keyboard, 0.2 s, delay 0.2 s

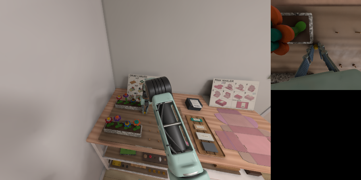R 91 680 594, 0 100 0, 99 0 11, 19. Base. Camera 719, 0 58 82, 100 0 0

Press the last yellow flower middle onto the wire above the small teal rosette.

> r10 s2 x7
